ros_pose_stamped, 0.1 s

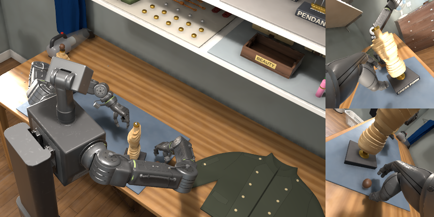R 500 -86 85, 0 0 -100, -1 100 0, 54, tips 13 6 105, 20 72 106, 5 73 105, -8 34 56, -18 33 50. L 414 119 188, -9 -35 -93, -49 83 -26, 23, tips 12 -15 104, 13 -64 105, 5 -37 62, -9 -34 55, -18 -34 49. Base. Camera -421 -879 1596, 53 48 -70, 74 -66 11
right_pose: {position: {x: 0.5002, y: -0.0862, z: 0.0849}, orientation: {x: 0.003, y: -1.000, z: 0.000, w: 0.000}}
right_gripper: {position: 0.0537}
right_thumb: {thumb_x: 0.0125, thumb_y: 0.0063, thumb_z: 0.1045}
right_index: {index_x: 0.0199, index_y: 0.0723, index_z: 0.1055}
right_middle: {middle_x: 0.0053, middle_y: 0.0728, middle_z: 0.1052}
right_ring: {ring_x: -0.0080, ring_y: 0.0341, ring_z: 0.0557}
right_little: {little_x: -0.0177, little_y: 0.0332, little_z: 0.0504}
left_pose: {position: {x: 0.4137, y: 0.1191, z: 0.1884}, orientation: {x: 0.240, y: -0.953, z: 0.161, w: 0.087}}
left_gripper: {position: 0.0227}
left_thumb: {thumb_x: 0.0124, thumb_y: -0.0149, thumb_z: 0.1042}
left_index: {index_x: 0.0131, index_y: -0.0637, index_z: 0.1053}
left_middle: {middle_x: 0.0048, middle_y: -0.0367, middle_z: 0.0620}
left_ring: {ring_x: -0.0087, ring_y: -0.0340, ring_z: 0.0550}
left_little: {little_x: -0.0184, little_y: -0.0337, little_z: 0.0490}
base: {forward: 0.0000, left: 0.0000, turn_left: 0.000}

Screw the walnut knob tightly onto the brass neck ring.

right_pose: {position: {x: 0.4913, y: -0.0792, z: 0.0530}, orientation: {x: 0.003, y: -1.000, z: 0.000, w: 0.000}}
right_gripper: {position: 0.0473}
right_thumb: {thumb_x: 0.0126, thumb_y: 0.0108, thumb_z: 0.1046}
right_index: {index_x: 0.0199, index_y: 0.0702, index_z: 0.1055}
right_middle: {middle_x: 0.0053, middle_y: 0.0705, middle_z: 0.1051}
right_ring: {ring_x: -0.0081, ring_y: 0.0342, ring_z: 0.0560}
right_little: {little_x: -0.0177, little_y: 0.0332, little_z: 0.0494}
left_pose: {position: {x: 0.4137, y: 0.1191, z: 0.1884}, orientation: {x: 0.240, y: -0.953, z: 0.160, w: 0.087}}
left_thumb: {thumb_x: 0.0122, thumb_y: -0.0150, thumb_z: 0.1042}
left_middle: {middle_x: 0.0048, middle_y: -0.0367, middle_z: 0.0622}
left_little: {little_x: -0.0181, little_y: -0.0338, little_z: 0.0485}
base: {forward: -0.0001, left: 0.0001, turn_left: 0.000}
